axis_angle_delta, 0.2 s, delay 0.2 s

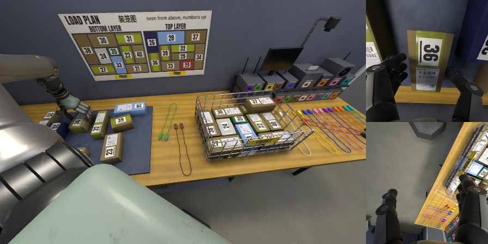R 438 -304 395, 0 0 -100, 48 88 0, 126, tips 0 -75 145, 23 74 147, 0 74 147, -23 74 147. L 291 800 71, 0 0 -100, -56 83 0, 86, tips 0 52 145, 23 -51 147, 0 -51 147, -23 -51 147. Base. Head 29 49. Camera 122 40 614, 58 32 -75, 48 -88 0

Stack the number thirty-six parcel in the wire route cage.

right position: 0.0 0.0 0.0; rotation: 0.96 0.28 0.01 0.1; index: 0.0 0.0 0.0; middle: 0.0 0.0 0.0; ring: 0.0 0.0 0.0
left position: 0.0 0.1 -1.4; rotation: 0.40 -0.90 -0.16 0.2; gripper: 8.6; thumb: 0.0 0.0 0.0; index: 0.0 0.0 0.0; middle: 0.0 0.0 0.0; ring: 0.0 0.0 0.0
base: 0.0 0.0 0.0
